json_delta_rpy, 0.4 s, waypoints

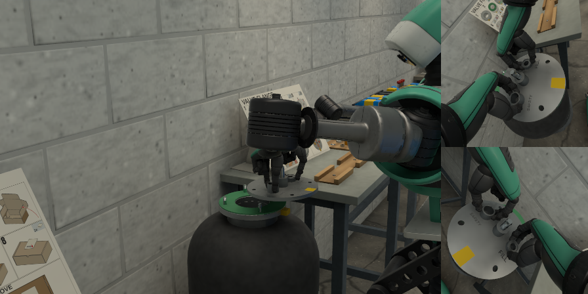R 440 -52 94, -1 0 -100, 93 37 -1, 21, tips 14 28 124, 23 64 125, 4 65 125, -10 43 56, -22 42 51. L 441 56 97, -1 0 -100, -64 77 1, 22, tips 15 -28 124, 24 -66 125, 5 -65 125, -10 -43 56, -22 -42 51. Base. Camera -185 1253 567, 53 -81 -26, -84 -55 -3

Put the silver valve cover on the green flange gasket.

{"right": {"position": {"x": 72.2, "y": 2.1, "z": -7.5}, "rotation": {"roll": -0.2, "pitch": -2.1, "yaw": 0.0}, "grip": 0.06, "thumb": {"thumb_x": 3.0, "thumb_y": 36.1, "thumb_z": -15.2}, "index": {"index_x": -2.8, "index_y": -21.2, "index_z": -8.6}, "middle": {"middle_x": 0.6, "middle_y": -17.8, "middle_z": -8.2}, "ring": {"ring_x": -0.1, "ring_y": 0.2, "ring_z": -0.3}, "little": {"little_x": 0.4, "little_y": 0.0, "little_z": 0.0}}, "left": {"position": {"x": 71.7, "y": 2.0, "z": -7.3}, "rotation": {"roll": 0.0, "pitch": -2.2, "yaw": 0.1}, "grip": 0.08, "thumb": {"thumb_x": 1.2, "thumb_y": -34.1, "thumb_z": -15.0}, "index": {"index_x": -2.5, "index_y": 20.4, "index_z": -7.2}, "middle": {"middle_x": 0.1, "middle_y": 17.9, "middle_z": -8.5}, "ring": {"ring_x": -0.2, "ring_y": 0.6, "ring_z": -0.3}, "little": {"little_x": 0.4, "little_y": 0.0, "little_z": 0.0}}, "base": {"forward": 0.0, "left": -0.1, "turn_left": 0.0}}
